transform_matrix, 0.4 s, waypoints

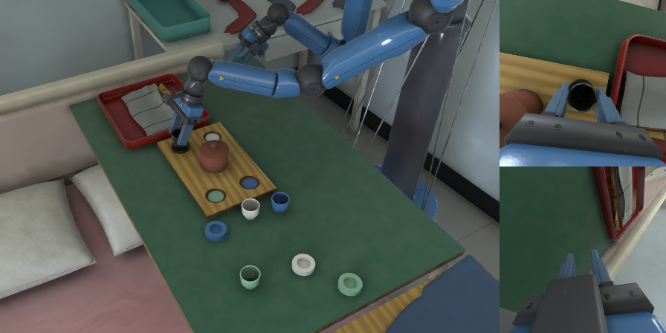R 502 -235 87, 67 0 -75, 75 0 67, 33. L 757 99 66, 36 10 -93, 27 -96 0, 49. Base. Camera 884 1376 1097, -20 -71 -67, -97 25 2
right matrix: -0.003 0.746 0.666 0.502 1.000 0.001 0.003 -0.235 0.002 0.666 -0.746 0.087; gripper: 0.033
left matrix: 0.892 0.274 0.358 0.757 0.255 -0.962 0.102 0.099 0.372 0.000 -0.928 0.066; gripper: 0.049
base: 0.000 0.000 0.000

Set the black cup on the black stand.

left matrix: 0.893 0.274 0.358 0.757 0.255 -0.962 0.102 0.100 0.372 0.000 -0.928 0.059; gripper: 0.045
